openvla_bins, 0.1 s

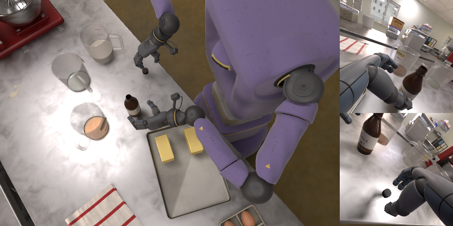R -86 -206 1039, 2 35 94, -96 27 -8, 45, tips 17 9 106, 26 70 107, 7 70 107. L -105 -5 927, -65 -41 64, 68 -69 26, 76, tips 17 6 105, 26 -86 107, 7 -86 107. Camera 966, -2 -35 -94

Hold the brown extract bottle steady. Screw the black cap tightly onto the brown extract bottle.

125 130 131 128 128 128 140 128 128 128 128 128 128 128 128 128 125 126 132 128 128 128 235 128 128 128 128 128 128 128 128 128
